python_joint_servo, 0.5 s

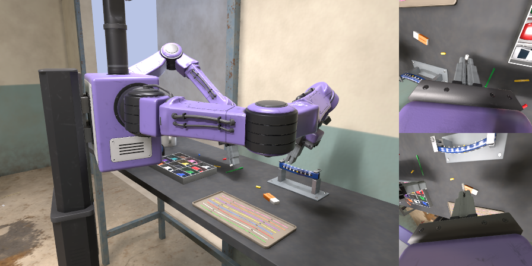R joints 87 60 95 94 -39 -102 -136, 521 -244 145, -6 37 -93, 36 -86 -36, 3. L joints 123 14 45 105 -40 -37 76, 451 -24 71, 2 -37 -93, -13 92 -37, 6. Torso joints 708. Base. Camera -86 -891 434, 40 88 -24, 91 -41 0
right.servo_j([1.527, 1.044, 1.666, 1.638, -0.688, -1.778, -2.381])
right.gripper.move(0.003)
left.servo_j([2.142, 0.243, 0.794, 1.840, -0.696, -0.642, 1.334])
left.gripper.move(0.006)
torso.move(0.708)
base.move(0.000, 0.000, 0.000)

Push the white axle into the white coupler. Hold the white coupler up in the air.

right.servo_j([1.436, 1.120, 1.695, 2.037, -0.793, -1.367, -2.103])
right.gripper.move(0.000)
left.servo_j([1.948, 0.434, 0.961, 1.778, -0.680, -0.613, 1.049])
left.gripper.move(0.000)
torso.move(0.709)
